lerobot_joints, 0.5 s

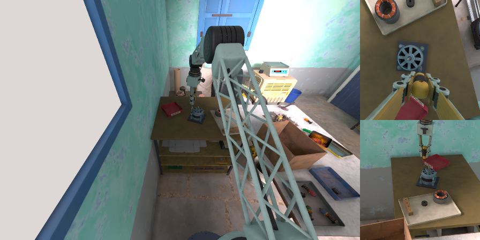R joints -6 58 60 0 62 -59, 1034 110 220, 0 0 -100, -91 42 0, 29. Torso joints 199. Base. Camera 64 211 837, 75 1 -66, 1 -100 0
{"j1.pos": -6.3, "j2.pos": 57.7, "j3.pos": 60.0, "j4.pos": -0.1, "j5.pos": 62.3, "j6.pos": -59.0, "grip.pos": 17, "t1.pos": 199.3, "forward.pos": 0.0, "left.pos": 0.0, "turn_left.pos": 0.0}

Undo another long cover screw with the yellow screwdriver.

{"j1.pos": -6.3, "j2.pos": 57.6, "j3.pos": 60.3, "j4.pos": -0.1, "j5.pos": 61.9, "j6.pos": -106.0, "grip.pos": 0, "t1.pos": 199.2, "forward.pos": 0.0, "left.pos": -0.1, "turn_left.pos": 0.0}
